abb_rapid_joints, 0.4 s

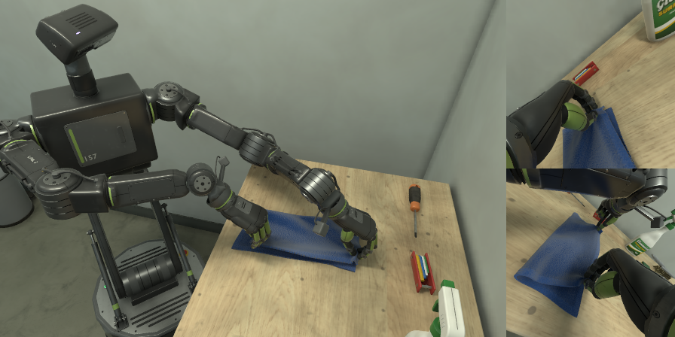R joints 92 -16 -93 60 -110 51 -142, 506 269 954, 4 9 -100, 69 72 9, 0, tips 17 42 123, 22 58 126, 4 56 125, -12 51 122, -28 53 109. L joints 68 35 -38 55 19 -81 49, 670 468 940, 5 7 -100, -68 -73 -8, 0, tips 16 -41 123, 23 -57 125, 6 -56 124, -10 -43 56, -22 -42 51. Torso joints 380. Camera 1014 -15 1655, -68 37 -63, 49 87 -1
T_ROB_R: MoveAbsJ [92.1,-15.6,-92.7,59.9,-109.8,51.3,-142.1], vmax, fine, tool0;
T_ROB_R: g_MoveTo 0.0;
T_ROB_R: Set_thumb [16.5,42.0,122.6];
T_ROB_R: Set_index [21.6,57.6,125.9];
T_ROB_R: Set_middle [3.7,55.7,124.7];
T_ROB_R: Set_ring [-12.4,50.5,121.8];
T_ROB_R: Set_little [-27.9,53.2,109.0];
T_ROB_L: MoveAbsJ [67.7,35.3,-37.8,54.7,18.8,-80.8,48.6], vmax, fine, tool0;
T_ROB_L: g_MoveTo 0.3;
T_ROB_L: Set_thumb [16.3,-41.0,122.6];
T_ROB_L: Set_index [23.3,-56.7,124.6];
T_ROB_L: Set_middle [5.9,-55.8,123.7];
T_ROB_L: Set_ring [-9.9,-43.0,55.9];
T_ROB_L: Set_little [-21.7,-41.6,51.0];
Set_torso [380.1];

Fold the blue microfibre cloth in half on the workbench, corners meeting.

T_ROB_R: MoveAbsJ [91.7,-15.1,-93.1,60.1,-107.6,53.3,-144.9], vmax, fine, tool0;
T_ROB_R: Set_thumb [17.3,55.3,117.3];
T_ROB_R: Set_index [20.5,46.3,121.8];
T_ROB_R: Set_middle [4.0,51.7,122.9];
T_ROB_R: Set_little [-27.8,53.2,109.0];
T_ROB_L: MoveAbsJ [66.5,34.5,-37.5,54.9,19.0,-82.3,50.0], vmax, fine, tool0;
T_ROB_L: Set_thumb [17.0,-53.7,117.5];
T_ROB_L: Set_index [22.0,-49.2,121.8];
T_ROB_L: Set_middle [5.4,-50.8,121.6];
T_ROB_L: Set_ring [-10.0,-43.3,55.7];
T_ROB_L: Set_little [-21.0,-40.8,51.8];
